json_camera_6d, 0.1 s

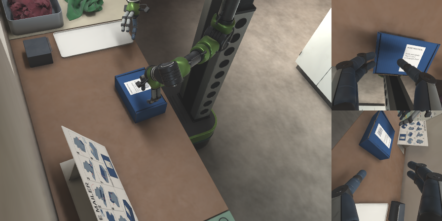R -171 -369 1505, -15 99 -7, -23 -10 -97, 92, tips 0 -55 146, 12 54 147, -12 54 147. L -78 -72 1351, -26 52 81, -53 -78 33, 47, tips 0 32 145, 12 -32 146, -12 -32 146. Base. Camera 1223, 14 -57 -81
{"right": {"position": [-0.171, -0.369, 1.505], "rotation": [0.963, 0.128, -0.239, -0.227, -0.100, -0.969], "gripper": 0.092, "thumb": [0.000, -0.055, 0.146], "index": [0.012, 0.054, 0.147], "middle": [-0.012, 0.054, 0.147]}, "left": {"position": [-0.078, -0.072, 1.351], "rotation": [-0.809, 0.341, -0.479, -0.526, -0.784, 0.330], "gripper": 0.047, "thumb": [0.000, 0.032, 0.145], "index": [0.012, -0.032, 0.146], "middle": [-0.012, -0.032, 0.146]}, "base": [0.000, 0.000, 0.000]}

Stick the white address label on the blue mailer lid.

{"right": {"position": [-0.172, -0.369, 1.505], "rotation": [0.963, 0.127, -0.239, -0.227, -0.101, -0.969], "gripper": 0.093, "thumb": [0.000, -0.056, 0.146], "index": [0.012, 0.054, 0.147], "middle": [-0.012, 0.054, 0.147]}, "left": {"position": [-0.122, -0.095, 1.394], "rotation": [-0.844, 0.347, -0.409, -0.495, -0.797, 0.345], "gripper": 0.040, "thumb": [0.000, 0.032, 0.146], "index": [0.012, -0.030, 0.146], "middle": [-0.012, -0.031, 0.146]}, "base": [0.000, 0.000, 0.000]}
